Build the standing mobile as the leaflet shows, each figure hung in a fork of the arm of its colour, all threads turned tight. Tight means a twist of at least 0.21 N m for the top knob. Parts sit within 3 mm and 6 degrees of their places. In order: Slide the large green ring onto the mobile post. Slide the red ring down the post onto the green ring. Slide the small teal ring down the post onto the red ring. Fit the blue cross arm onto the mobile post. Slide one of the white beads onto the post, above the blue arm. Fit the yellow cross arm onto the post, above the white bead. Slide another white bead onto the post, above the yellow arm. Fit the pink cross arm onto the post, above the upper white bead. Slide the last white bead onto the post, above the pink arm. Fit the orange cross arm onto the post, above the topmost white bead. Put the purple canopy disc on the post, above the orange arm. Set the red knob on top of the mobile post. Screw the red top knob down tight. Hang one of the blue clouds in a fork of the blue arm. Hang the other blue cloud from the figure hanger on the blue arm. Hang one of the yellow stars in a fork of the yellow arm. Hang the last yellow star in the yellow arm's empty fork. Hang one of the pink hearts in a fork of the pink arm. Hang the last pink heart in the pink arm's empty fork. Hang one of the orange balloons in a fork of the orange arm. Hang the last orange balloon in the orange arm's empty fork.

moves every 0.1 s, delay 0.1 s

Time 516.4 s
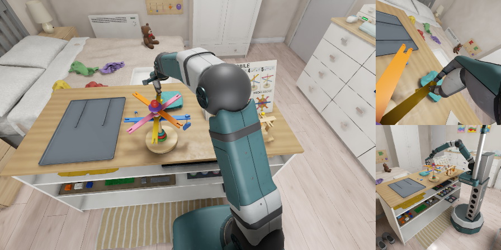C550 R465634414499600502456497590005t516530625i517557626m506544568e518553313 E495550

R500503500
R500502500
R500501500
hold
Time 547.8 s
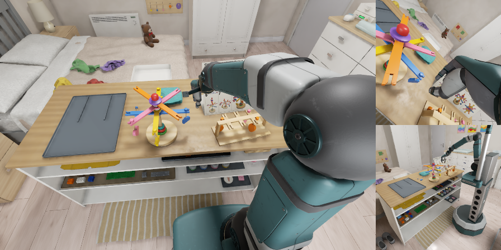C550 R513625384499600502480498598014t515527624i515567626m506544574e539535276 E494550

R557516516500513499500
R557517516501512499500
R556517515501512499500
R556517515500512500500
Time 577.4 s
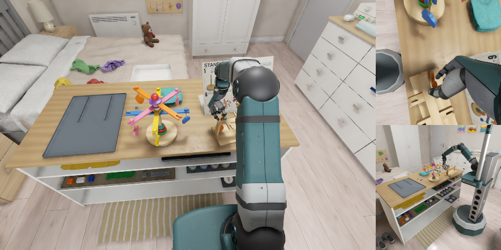C550 R543661394543573447443567547018t515524625i516570626m506543574e541565330 E494550

Ri500493500
Rt500505499i501492499
Rt500501500i501492500
Ri501495500
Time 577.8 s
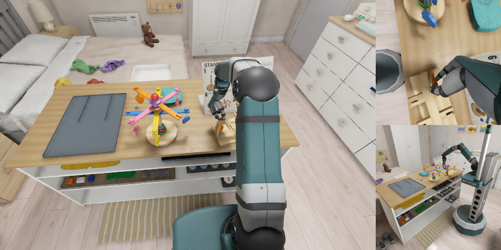C550 R543661394543573447443567547007t515530625i516562626m506543574e541565330 E495550

Rt500504499i500496498m500500499
Rt500506498m500500497
Rt501509498i501495498
Rm501500497
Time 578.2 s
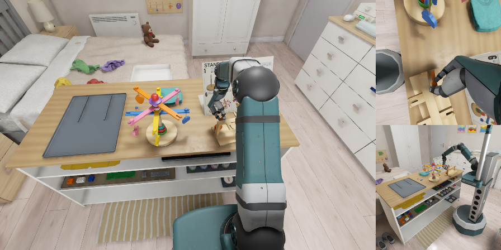C550 R543661394543573447443567547005t515531624i516558625m506543573e541565330 E494550

Rm501500497
Rt500504499
Ri500495499
hold
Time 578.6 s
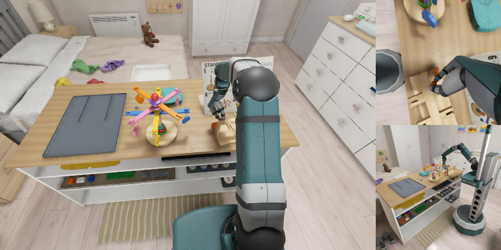C550 R543661394543573447443567547003t515533624i516558625m507543569e541565330 E494550

R500499500498501500500
R500499501497503500500
R500498502495505499500
R500497502494506499500
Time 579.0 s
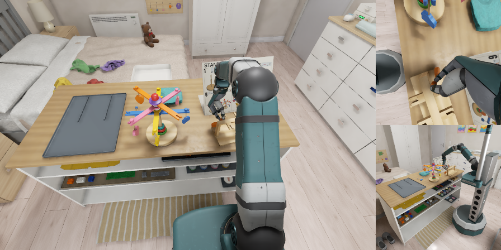C550 R543660394542572445444569547002t515533624i516558626m507543569e541566331 E494550

R501497502493507499500
R501498502492507498500
R501498502492507498500
R500498502492506498500
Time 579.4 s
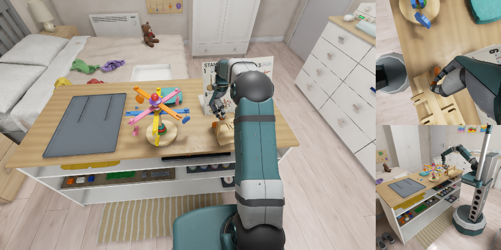C550 R543659394538565434450574545002t515533624i516558626m507543569e541571335 E495550

R501498501492506498500
R501499501492506498500t501505499
R501498501493506498500
R500498501493505498500
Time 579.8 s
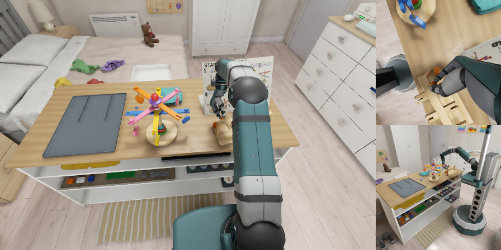C550 R543658395533556424456580540002t515533624i516558626m507543569e542578339 E495550

R500499500494504498500
R500500500496503499500
hold
hold
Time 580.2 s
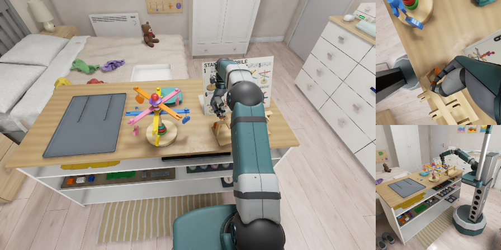C550 R543657394530549418460584536002t515533624i516558626m507543569e542584342 E495550

hold
R502500500
R504500499500501500500
R505501498
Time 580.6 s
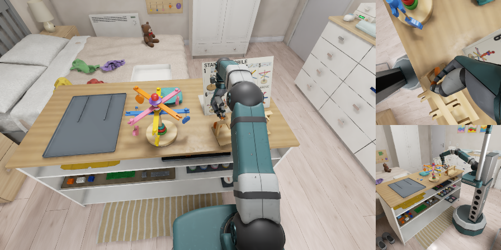C550 R544657394529549418460584536002t515533624i516558626m507543569e542584342 E495550

R504501498500501500500
R503501498
R501501499
R500502500
